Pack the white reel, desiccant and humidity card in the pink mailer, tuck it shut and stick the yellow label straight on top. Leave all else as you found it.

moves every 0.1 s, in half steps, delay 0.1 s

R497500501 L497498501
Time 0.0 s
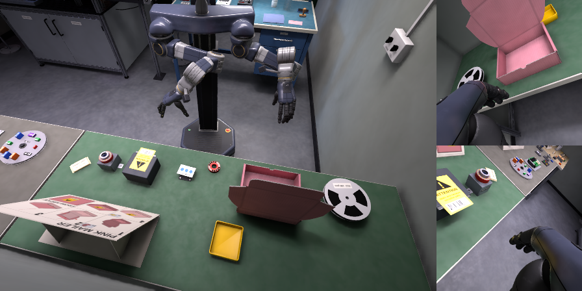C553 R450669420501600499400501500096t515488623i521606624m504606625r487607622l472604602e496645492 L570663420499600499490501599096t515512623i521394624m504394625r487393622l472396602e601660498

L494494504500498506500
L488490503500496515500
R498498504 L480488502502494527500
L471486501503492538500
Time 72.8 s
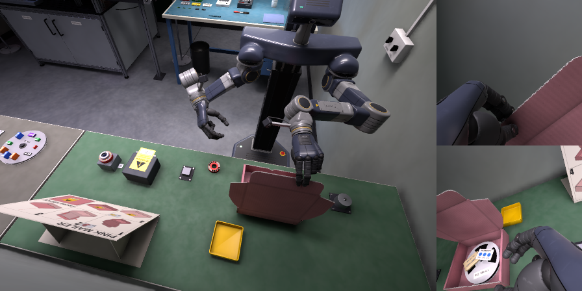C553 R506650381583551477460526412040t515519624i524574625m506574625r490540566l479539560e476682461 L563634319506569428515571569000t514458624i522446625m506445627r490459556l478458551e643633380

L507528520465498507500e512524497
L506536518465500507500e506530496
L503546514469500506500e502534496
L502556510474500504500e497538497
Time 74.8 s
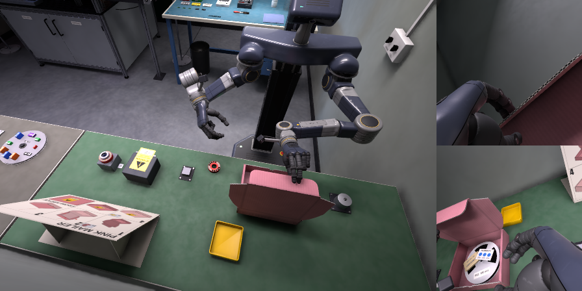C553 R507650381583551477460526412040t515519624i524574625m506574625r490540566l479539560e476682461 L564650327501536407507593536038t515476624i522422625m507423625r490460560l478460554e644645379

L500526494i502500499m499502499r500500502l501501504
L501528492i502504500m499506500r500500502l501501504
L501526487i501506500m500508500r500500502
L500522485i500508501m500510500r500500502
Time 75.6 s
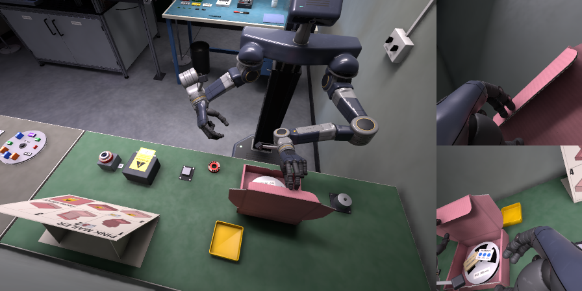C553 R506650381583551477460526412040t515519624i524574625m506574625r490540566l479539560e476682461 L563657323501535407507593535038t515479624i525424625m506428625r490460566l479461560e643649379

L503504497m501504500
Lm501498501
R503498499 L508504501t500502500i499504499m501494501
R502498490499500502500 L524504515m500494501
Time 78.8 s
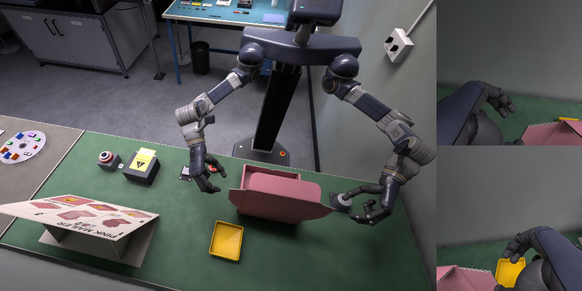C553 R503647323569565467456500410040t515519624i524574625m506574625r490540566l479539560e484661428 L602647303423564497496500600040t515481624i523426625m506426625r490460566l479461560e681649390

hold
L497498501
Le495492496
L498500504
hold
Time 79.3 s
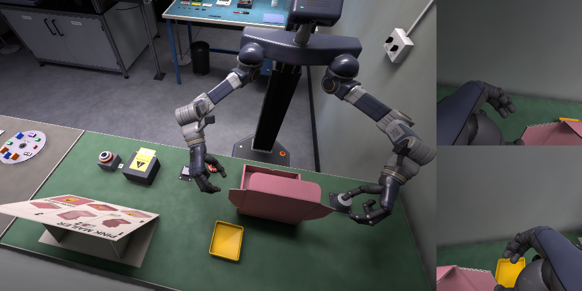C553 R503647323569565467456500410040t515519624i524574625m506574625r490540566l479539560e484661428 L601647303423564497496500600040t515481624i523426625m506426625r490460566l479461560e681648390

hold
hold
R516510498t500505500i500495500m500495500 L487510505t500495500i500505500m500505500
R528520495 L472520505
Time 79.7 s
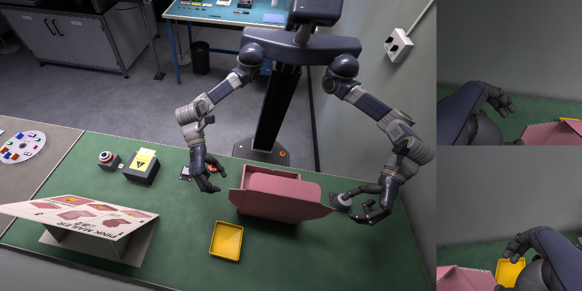C553 R504648323569565467456500410038t515520624i524572625m506573625r490540566l479539560e484661428 L600648303423564497496500600037t515480624i524427625m506427626r490460566l479461560e681648390

R536526491t500505500i500495500m500495500 L465526507t500495500i500505500m500505500
R536526491t500504500i500495500m500495500 L465526507t500496500i500505500m500505500
R535526493t500504500m500496500 L466526509t500496500i500504500m500504500
R530522495t500500499i500499500m500499500 L470522509t500501500i500501500m500501500
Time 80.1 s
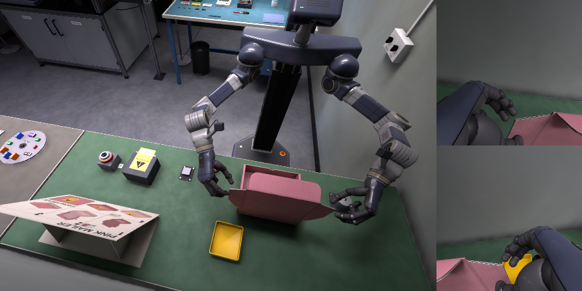C553 R511654321569565467456500410025t515526624i524566625m506566625r490540566l479539560e486666427 L592654304423564497496500600025t515474624i523434625m506434626r490460566l479461560e678651389

R519514497t500506499i500497499m500497499r500500499l500500499 L482512506t500494499i500503499m500503499r500500499l500500499
Rt500502500i500499500m500499500r499500500l501500500 L494504504t500498500i500501500m500501500r500500501l500499500e498496499
Rt500503500i500498500m500498500 Lt500496499i500502499m500502499r500500499
Rt501508498i499495499m500495498r500501498l500501498 Lt501492498i500504499m500504498r500500498l500499498
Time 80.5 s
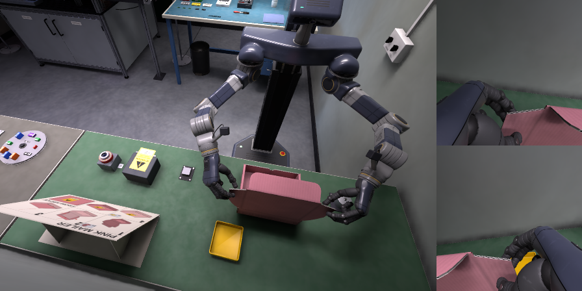C553 R514656320569565467456500410020t515529624i524564625m506564625r490540566l479539560e487667427 L590656305423564497496500600020t515470624i523436625m506436625r490460566l479461559e678651389

Rt500499500i500501500m500501500r501500500l500501500 Lt500501500i500499500m500499500r500500501l500501500
Rr500500501l500500501 L499498502i500498501m500498501r500500501l500501501
Rm500503501l500499501
Rt500502501i500497501m500496501 Lt500498501i500503501m500504501
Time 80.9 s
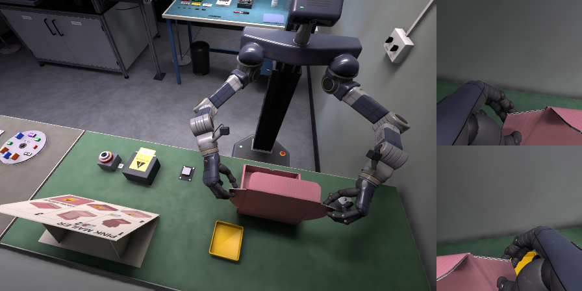C553 R514656320569565467456500410021t515529624i523565625m506565625r490540566l479539560e487667427 L590656305423564497496500600020t515471624i524435625m506435625r490460566l478461560e678651388

Ri500496500 Li500505500
Rt500504500i500495500m500495500 Lt500496500i500506500m500505500
Rt500505500i500494500m500494500 Lt500495500i500506500m500506500
Rm500494500 Lt500495500i500505500m500506500
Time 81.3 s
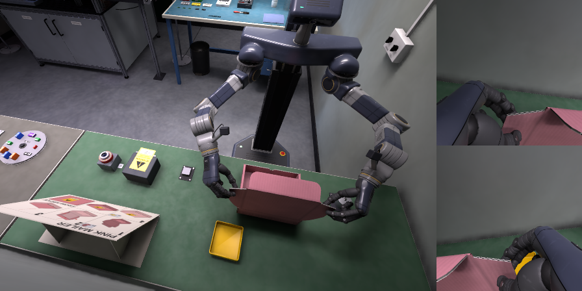C553 R514656320569565467456500410010t515534624i524559626m506558626r490540566l478539560e487667427 L590656305423564497496500600010t515466624i524442626m506441626r490460566l478461560e678651388

Rt500504500i500494500m500494500 Li500506500m500506500
Rt500504500i500494499m500494499 Lt500495500i500506500m500506500
Rt500505500i500495499m500498499 Lt500495500m500501499
Rt501511496i499495498m499494497r500500499l501500499 Lt500493497i499504498m500504497
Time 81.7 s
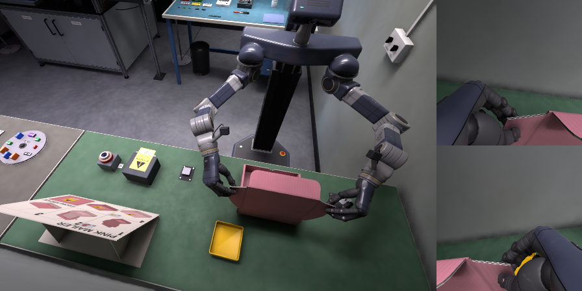C553 R514655320569565467456500410001t515537625i524552625m507554626r490540566l478539560e487667427 L590655305423564497496500600001t515463625i524448626m507446627r490460566l478461560e678651388

Rt502523490i497491496m499488493r500500497l501500497 Lt502481492i498508496m499510494r500500498l501499498
Rt504531484i496486493m498483490 Lt504471485i496514493m498516491r500500497
Rr500500497l501500497 Lt504470484i496515492m498517490r500500497l501499497
Rt504530485i497485493m497482490r500500497l501501497 Lt504470485m497517491r500500497
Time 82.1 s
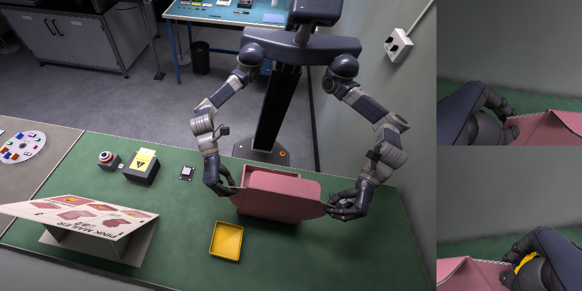C553 R514656320569565467457500410000t515540624i521551625m508553625r490540563l479539556e487667426 L590656305423564497496500600000t515460623i522449625m508447625r490460563l479460557e678651388

Li497516492r500500497l500500498
Rr500500497l500500498 Lr500500497l500500498
Ri493488494l500500498 Li497515493m498517490r500500497l500500498
R501498507500504500500t505531484r500501497l500500498 L502498505500494500500
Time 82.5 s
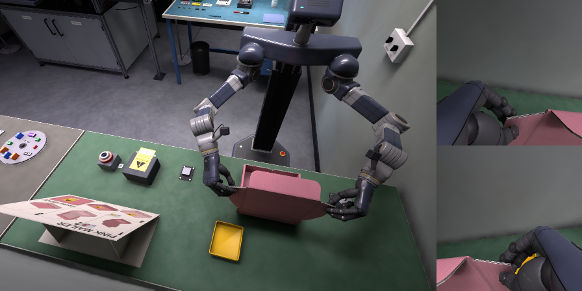C553 R514655320569565467456500410000t515539624i526550624m505553626r490540560l479540553e487667426 L590656305423564497496500600000t515460624i525450625m507447625r490460560l479460555e678651388

R503498512500514500500 L502498512500486500500i495514494r500499497l500499498
R504500517500524500500i497485493r500501498l500501499e489508515 L501498518500476500500
R507500520500530500500 L501498522500470500500
R508500521500532500500 L499498523500468500500t505469484r499499499l500499498
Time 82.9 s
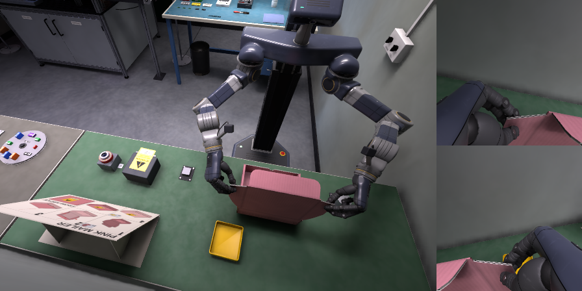C553 R515655322563565456443500418000t513539624i517551624m505553626r490541557l478541552e485669430 L590656307425564485480500598000t514460624i527451625m506447626r490459557l478459553e681648390

R513502521500534500500r500501499l500501499 L496500524500466500500
R517502520502534501500 L493500527502466501500e490478493
R525502524503532499500 L487500531502468501500t507469485i493512494m499519489r500498499e482474490
R533502520501528498500i502485493m499481489r499502499 L480500533500470500500e473478486
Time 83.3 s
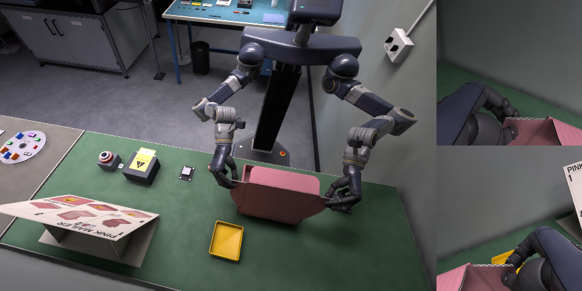C553 R516655326549565442424500435000t511540623i517551624m505554626r490542556l478541551e485671431 L590656311431564466456500590000t513459623i527452624m506445626r490458556l478458551e680643390

R539500516501524498500e513496484 L471498533500476500500t509471485m499521488e464486483
R538498512500514500500t508528486m499479488 L469498528502486501500i492513493m498522487
Ri495488494m497478487 Lt506472485i492512494m499519489
L477502512
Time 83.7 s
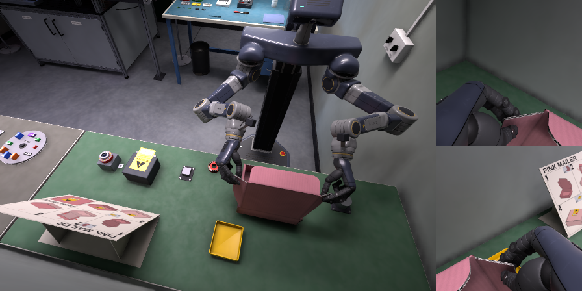C553 R519656329541565435416500446000t514541623i527552625m506553626r490543556l478542551e487671429 L588656315437564457443500582000t514458623i526448626m506446626r490457556l478458551e676641387

Rt506528486i493485492m498481488 Li493517492m499517491
Ri493483492 Li498520490
hold
R518498508t502515494i494491496m499491495 L490498513t502485494i497510496m501508496
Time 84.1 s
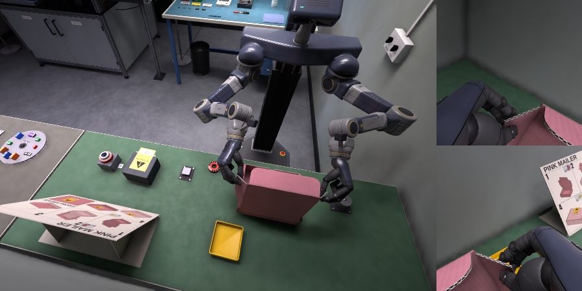C553 R519656329541565436416500446000t515540623i528552625m507552625r490543556l478542551e487671429 L588656315437564457444500583000t514459623i524447626m504447625r490457556l478458551e676641387

R519498517t499500500i499500500m500500501 L494500526t499499500i497500500m501500500
R521498522t500499500i500502500m500502500 L492502529t499501500i498498500m500498500
R523498516t500498500i501503500m500503500 L488502523t500502500i499498500m499497500
R525498508t500497499i500503499m499503499 L483500519t500503499i499497499m499497499
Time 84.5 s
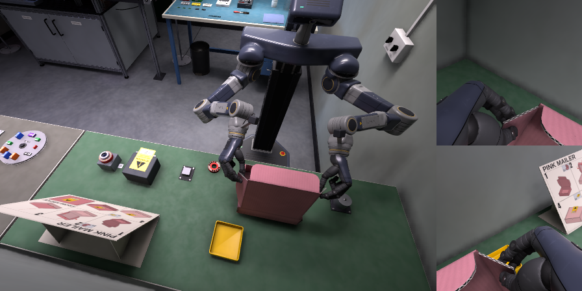C553 R522656332541564436416500445003t515539624i528555626m508557626r490543556l478542551e487672430 L587656319436564457444500583002t512460623i521444626m505442626r490457556l478458551e677641388

R523500508t500492500i500508500m500507499r500499502l500499501 L482500516t501508500i500491500m500494499r500501502l500501501
R521500507t500484501i500514500m500515499r501496504l501497503 L483500515t501516501i501484500m501486499r500503504l501503503
R523500508t500484501i498516500m499518497r500499505l501498505 L482500516500500500500t502516501i502485500m501483498r500501505l500501504
R526500506500500500500m498515498r500499504 L482500516t501512501m502487498r500501503l500501503e485494494
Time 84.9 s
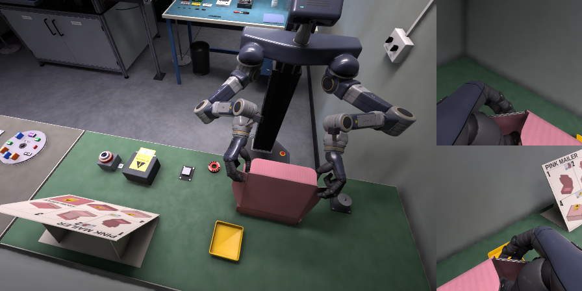C553 R526656333542564436417500445032t515524624i527569625m507573625r490541560l479539554e488672428 L583656322436564458445500583032t514475624i522429626m505426625r490459560l478460554e674641387

R524498504i497505500m498509498r500501505l500500502 L481500514m502493498r500500502l500499504e485492494
R523498501l500500502 L480498511t501502500i501499499m502498499r500500502
R523498503m499499500r500500502 L480498511m501502500r500500502
R520498504i499500500m500496501r500499501l501500502e507492490 L481498509i501502500m501504501r500500502l500500501
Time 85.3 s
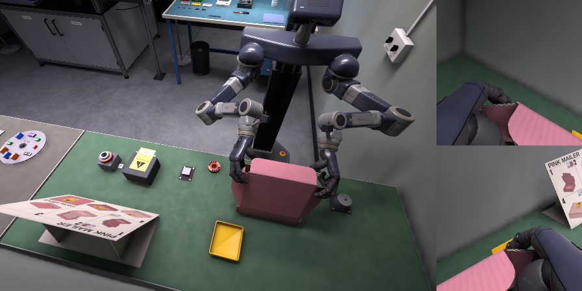C553 R531656333542565436416500445044t514520624i524574625m505583623r490541564l478539557e490672426 L579656324436564458445500583044t515480624i523424625m507417624r490459562l478460557e671640385

R516498503t501502500i499499500m500503501r500499502l501500503e503492493 L485498509m500506501r500500502
R513500501t501510499i499496500m501497501r500499500l501500501 L490498509m499508500r500500502
Rt502517497i499492499m501492500r500500497l500501498 Lt500499500i500501500m499502500r500501502l501501502
R508500501t502519495i499491498m500488498l501500497 Lt500491499i499505499m499506499r500501500l501501500
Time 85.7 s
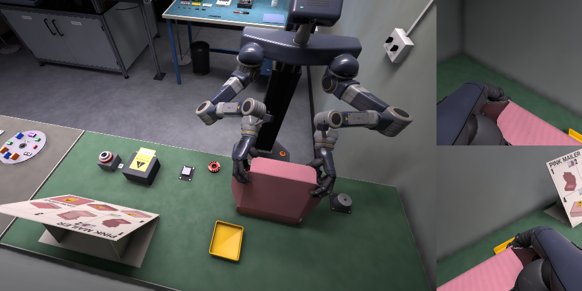C553 R533656334542564436416500445035t515528623i523571625m506585625r490540564l479539558e490671425 L577656324437564457444500583044t515480624i524425626m507415625r490459565l478460558e669640385

Rt502510497i499493498m500490498r500500497l501500497 L496500505t501484497i499509498m499510498r500500497l501500498
Rt501502500i500494499m500490499r500500497l501500498 Lt501482496i499510498m499513498
Rt500495502i500496499m500492499l500500498 Lt501489497m499511498r500500497l501500498
Rt500493503i500497500m500494500r500500497l500500498 Lt501497500m499511499r500500497l501500498
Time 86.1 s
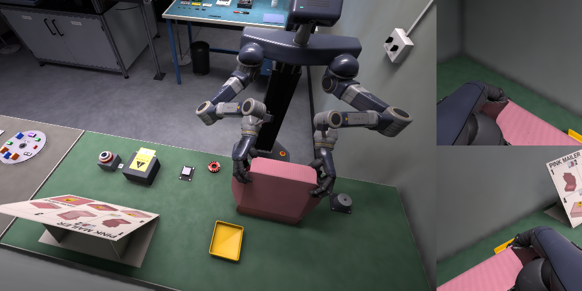C553 R533656333542564435416499445028t515535621i524570625m506584625r490540561l479539555e490671425 L577656324436564457444501583026t516463621i524429625m507416625r490460562l479460556e669640385

R499500497503496499500t501501500i499494499m500491499r500501498l500501498 L502502501502506501500t501493498i499510498m499514498l500500498
R483500489503490499500t502514495i499489497m500485497 L513502486502512501500t502486494i498514496m499518496r500500497l500500498
R471502481502486501500t503520492i498487496m499483496r500501499l500501499 L522502474502514501500t502487495l500500498
R463502480500484500500t502514495i499491497m499488497r499501498l500501499 L526502470502516501500i499510498m499513498r500499497l500499498
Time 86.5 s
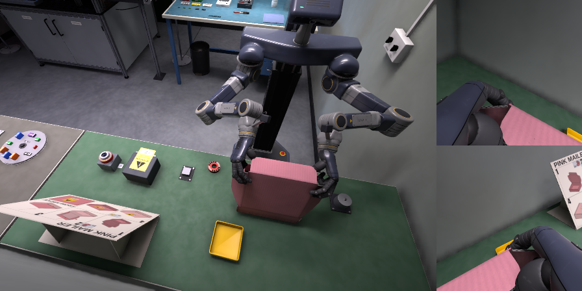C553 R530656331546564439420500440009t517543618i523561623m506572623r490541559l479540553e489671427 L579656321433564462450500587003t517453617i522440622m506430623r490460559l479460554e673642386

R462500482500484500500t500505499i499494499m500494499e493504510 L528500469500516500500t500501502i500503501m500504500l500499498e529506514
R459498483500486500500t499497503i500498501m500499501l500501499e486496513 L534500467500514500500t500504503i500501502m500500502
R459498483500484500500t499495504i500499502m500502502r500501499l500501499 L536500465500514500500t499505503i500500501m500498501r500499499l500499499
R457498484500482500500t499494503i500500501m500502501 L534498467500518500500t499504503m500500501l500499499
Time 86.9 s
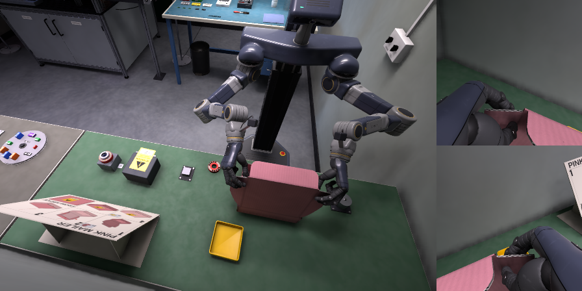C553 R522656327553565445428500430006t516543620i523559624m506569624r490542557l478542551e486671430 L585656314429564470461500592006t516457621i523441624m506432624r490459557l478459552e679644389

R462496486500482500500t499495503r500501499 L528496470500520500500t499513503i501492501m500499501r499498500
R467496490500482500500t499483503i501510501m500500501r500498507l501498506 L525496478500520500500t499516503i501490501r500501509l501502507
R478494495498484499500 L519496486500516500500
Rt500488501m500499501 Lr500501506
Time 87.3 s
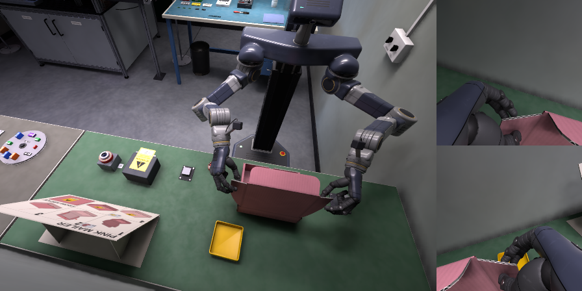C553 R516656324560565453438500421025t515529624i524567625m506570625r490540562l479540556e484670431 L590656309426565481474500597026t515473624i524432625m506431625r490459563l479460557e682646390

R499498502t500496500r500500502 Lr500500502l500501502
R501498503500500500500t500499500r500500502l500500502 Lt500501500r500500501l500500502
Rr500500502 L501498503l500500501
R498500504r500500502 Lr500500501
Rl500499501
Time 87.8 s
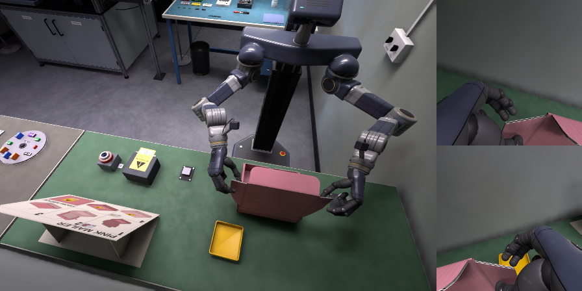C553 R515656324561564453439500421030t515525624i524569625m506569625r490540565l479540559e484670431 L590656309426565481475500597029t515475624i524431625m506431625r490459566l479461559e682646391

hold
R501498503
hold
Lt500499500
R500498506t500504500i500496500m500495500 L501498507t500495500i500504500m500504500
R500498511 L503498514
R500498511t500504500i500495500m500495500 L503498514t500496500i500504500m500504500
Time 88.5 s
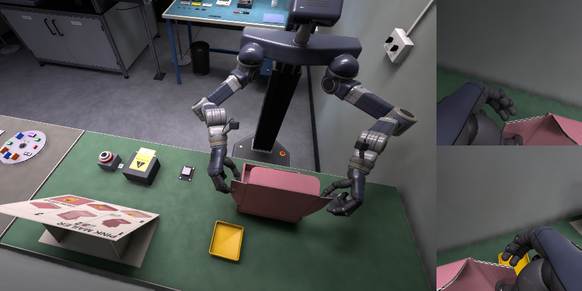C553 R515656325561564453439500421025t515527624i524567625m506566625r490540566l478539559e484671432 L590656310426565481475500597024t515472624i524433625m506433625r490460566l479461559e683646391

R500498506t500504500i500495500m500495500 Lt500496500i500504500m500504500
Rt500504500i500495500m500495500 Lt500496500i500504500m500504500
Rt500504500i500495500m500495500 L499500502500498500500t500496500i500504500m500504500
R504498506500506500500t500504500i500495500m500495500 L498500506500492500500t500496500i500504500m500504500
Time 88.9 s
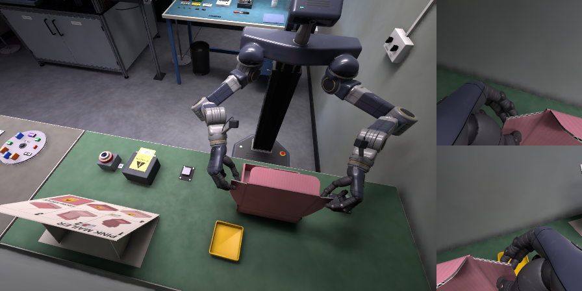C553 R515656326561564453439500421014t515531624i524561625m506560625r490540566l478539559e484671432 L590656311426564481475500597014t515467624i524438625m506438625r490460566l479461559e683646391

R511498511500516500500t500504500i500495500m500495500 L496498514500482500500t500496500i500504500m500504500
R515500515500528500500t500504500i500495500m500495500 L493498521500472500500t500496500i500505500m500505500
R518500519500534500500t500504500i500495500m500495500 L490498524500466500500t500496500i500505500m500505500
R523498518500536500500t500504500i500495500m500500499 L487498525500464500500t500496500i500505500m500505500e467478481
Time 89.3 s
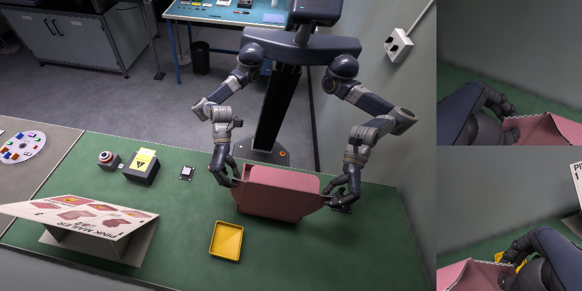C553 R517656328553564445428500431004t515536624i524555626m506555626r490540566l478539559e485672432 L589656313430565469460500591004t515463624i524444625m506443625r490460566l479461559e681644390

R526498515500538500500t501506498i499497499m500496498 L483500525500462500500t500501500i500505500m500499500e457472479
R529500514500538500500t502517493i498492496m499489494r500500498l501500498e520486467 L479500524498462499500t502488496i498505498m499507496r500500499l500500499
R532500511502538501500t504527487i496487493m499482490r500500497 L475498522500462500500t504476489i497509495m499514492r500500497l500500497
R534498508500534500500t505528486i496486493m498481489r500500497l501500497 L474496520500466500500t505469484i496514492m499518490l501500497
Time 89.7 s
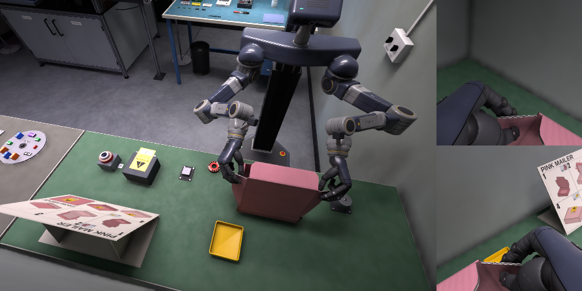C553 R520655330535564432411500454000t514540623i524551625m506556626r490540565l479539558e489669426 L587656317442564450435500576000t514459624i523447625m506443626r490460565l479461559e670638385

R534500506500528500500i496485493m500480489r500500497 L473500519500472500500t505472485r500500497
R529500504500518500500t506526487i498484492m500481490r500500497l501500497 L476498516500482500500t505474487i497517492r500500497l501499498
Ri500482491m498482490r500500497 L483498510l500500498
R513500501m500484491r500500497l500500498 Lm501516492r500500497l500500498
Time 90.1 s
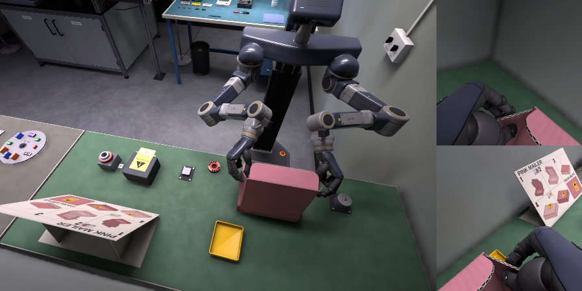C553 R524655331521564426404500472000t514541623i518553625m505552625r490540561l479539555e493668421 L584655319453564440422501562000t514457623i527446625m504444625r490460561l479460555e662636382

Rr500501497l500500498 Lt504473486l500500498
Rt503527486i496483492m499486492l500501498 Lt505473486r500500497l500499498
hold
R514498497r500501498l500501499 L484500506i491517492m505516492r499499498l500499498
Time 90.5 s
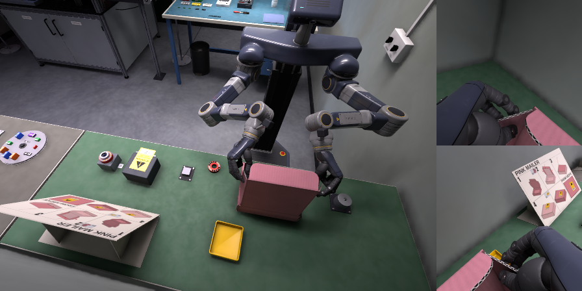C553 R524656331521564426404500473000t516540623i523553625m505552625r490541558l479540553e493668421 L584655319453564440421501562000t513458623i528447625m501445625r491460558l479460553e661636382

R519498495 L480500507502502501500
R522498494500498500500 L476500505t506473486i492519490m505516491l500499499
R525498493t502527487i497481491r499501499l500501499 L474500504r500499499
R526498494 L472500504500504500500
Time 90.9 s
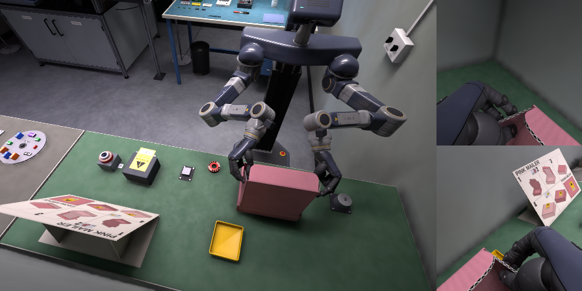C553 R525655330519564426403499474000t516541623i522555626m506552625r490541556l479541552e495667419 L583655319454564439421500561000t513457623i523444626m501446624r490459557l478459551e659636382

R529500493501496498500 L472502504
R529500493t499527486i494484493r500501500 L474502506502504501500t506474486m504514493r500498499
Rt500528485i493483493
Lt504472485i500520492m503513493
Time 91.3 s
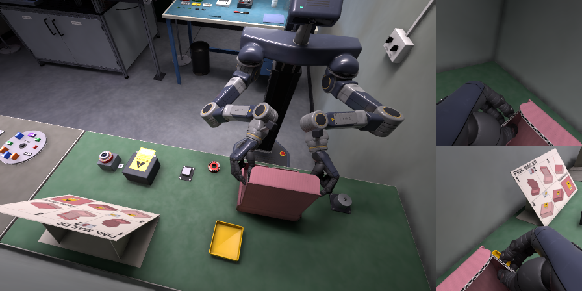C553 R526655329518564426403500477000t519541623i526556626m506552625r490542556l478541551e496666418 L581655318456565438419501559000t515457623i520441626m503446624r490457556l478458551e656636381

hold
hold
hold
Rt500526487 Lt502475486i495520492
